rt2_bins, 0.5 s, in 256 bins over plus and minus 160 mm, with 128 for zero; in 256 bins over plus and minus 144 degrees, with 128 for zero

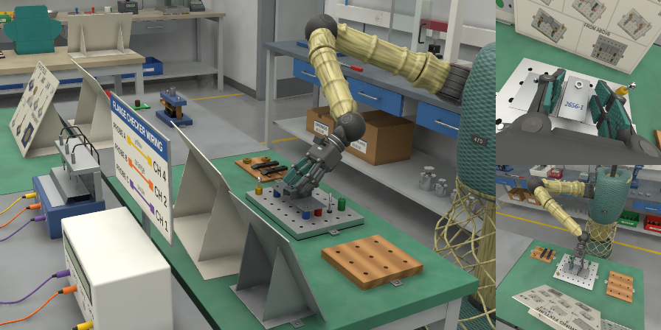R 832 -107 91, 78 -3 -63, -6 -100 -2, 54. Camera 1745 1141 753, -48 -80 -37, -86 51 1

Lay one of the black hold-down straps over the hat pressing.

0 124 124 144 128 128 128 124
